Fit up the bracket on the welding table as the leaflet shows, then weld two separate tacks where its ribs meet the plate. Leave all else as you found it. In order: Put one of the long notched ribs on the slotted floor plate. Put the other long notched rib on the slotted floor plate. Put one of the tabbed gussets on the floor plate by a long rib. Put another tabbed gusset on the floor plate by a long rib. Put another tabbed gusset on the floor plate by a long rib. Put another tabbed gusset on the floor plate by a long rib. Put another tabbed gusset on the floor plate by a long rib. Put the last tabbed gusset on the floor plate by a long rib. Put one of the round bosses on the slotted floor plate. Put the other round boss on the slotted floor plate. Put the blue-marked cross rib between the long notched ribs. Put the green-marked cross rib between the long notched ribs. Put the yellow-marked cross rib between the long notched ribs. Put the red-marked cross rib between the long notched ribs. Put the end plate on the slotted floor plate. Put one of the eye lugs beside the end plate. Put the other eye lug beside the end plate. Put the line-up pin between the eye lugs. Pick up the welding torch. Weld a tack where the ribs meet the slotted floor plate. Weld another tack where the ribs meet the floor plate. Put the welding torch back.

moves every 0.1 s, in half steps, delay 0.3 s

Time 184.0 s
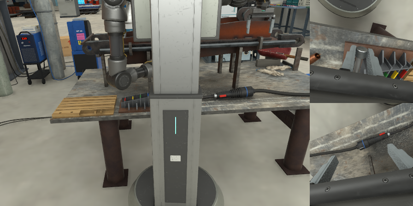C525 R641555593500600500400500507110e676476545 L503645578482598502402482493024e451594533

hold
hold
hold
hold
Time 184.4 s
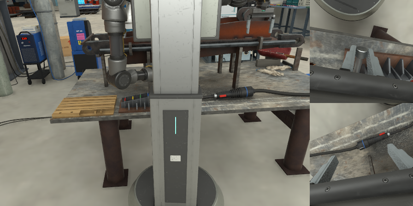C525 R641555593500600500400500507110e676476545 L503656578483598498402483493024e451594535

hold
L500500503
L500500506
L500498508
L500498511
L500498511
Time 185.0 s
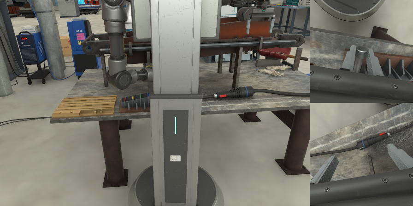C525 R641555593500600500400500507110e676476545 L503656579483598498402483493024e451594535

L499498510
L499498510
L499498510
L499500507501500501500
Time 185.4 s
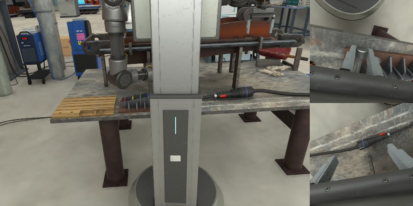C525 R641555593500600500400500507110e676476545 L503656581483598498402483493024e452594536

hold
hold
L500498497
hold
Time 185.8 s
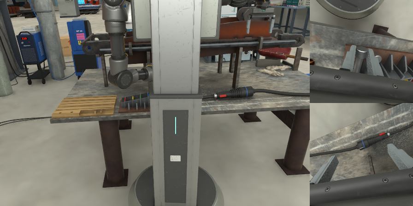C525 R641555593500600500400500507110e676476545 L503656582483598498402483494024e452594536

L500498506
L499498513
L497498520
L499498521
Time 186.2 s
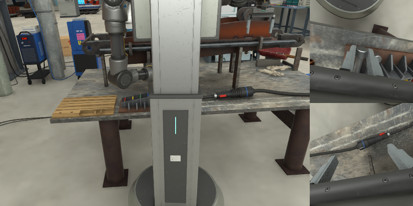C525 R641555593500600500400500507110e676476545 L503656582482598498402482494024e452594537

L499498521
L499498521
L497498520
L499498518
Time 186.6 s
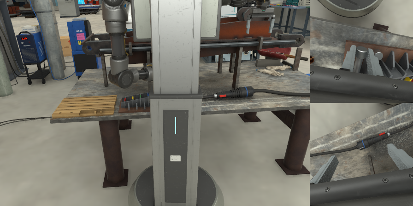C525 R641555593500600500400500507110e676476545 L503656585482598498402482494024e453594538

L499500516
L499500518
L499498518
L499498521
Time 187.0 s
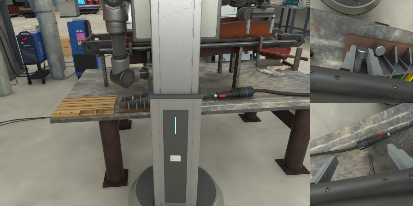C525 R641555593500600500400500507110e676476545 L502656589482598498402482494024e454594540

L499498524
L499498524
L499498518
L499498516
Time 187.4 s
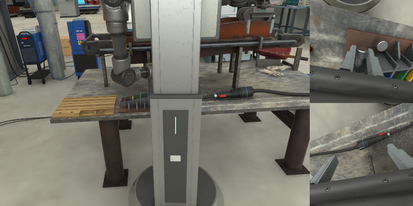C525 R641555593500600500400500507110e676476545 L502656593482598498402482494024e456593543

L499498513
L499498510
hold
hold
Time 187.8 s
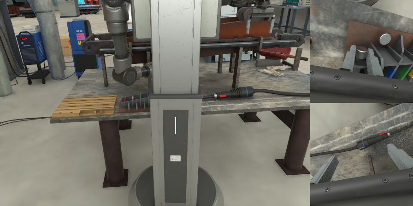C525 R641555593500600500400500507110e676476545 L502656597482598498402482494024e457593545

hold
R499516504500494500490 L500500500500500500514
R499536510501484499500 L500500500500500500507
R500558520500470497500 L500500497
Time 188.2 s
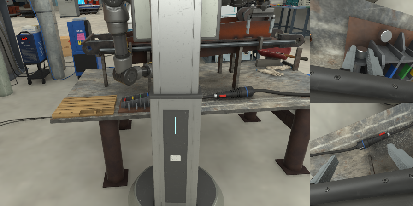C525 R641555593500600500400500507110e676476545 L502656599482598498402482494024e457593546

R501572530501456496500 L496498496
R500578537501448496500 L499488496
R500580540503442494500e493536547 L500470500
R500580540503440494500e492552548 L501440501501498499500
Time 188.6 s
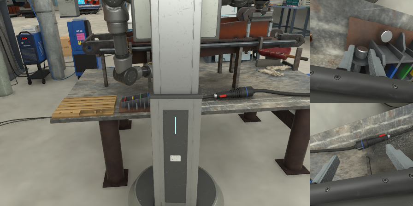C525 R641559594501600500400501499103e675477549 L502656599483598498402482494031e457593546

R500580540504442496500e492554542 L504416501504496496500
R500580540504442496500e490554538 L506406497507486490500e520502463
R500580540503440494500e490556535 L503410492513476484500e514506455
R500580540503440494500e487560533 L501430487517466477500e506504469
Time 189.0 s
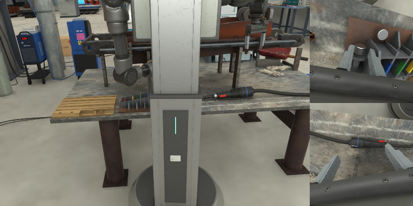C525 R641578603504600501410505457100e673484559 L502650598483599499402483493031e458593543

R499572538504444496500e487548530 L501456487520464475500e474500446
R500546525503464497500e492528517 L499480490514474480500e458500472
Le451500507
R500500503 Le451498533
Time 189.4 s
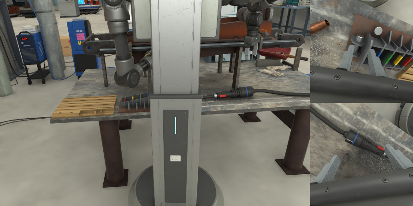C525 R642595611507600504435508424100e671496567 L503632597494600505403495477031e460594535

Le455496537
Le458496542
Le462494544
Le466492548
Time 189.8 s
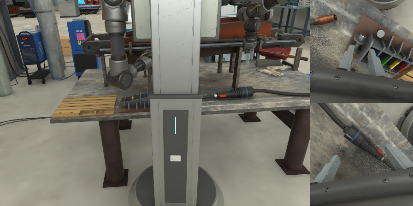C525 R642601614507600506448509415100e670499570 L503630596501599511406505466031e451594534

L500500500e470490550
Le473488552
Le477486554
Le482486555
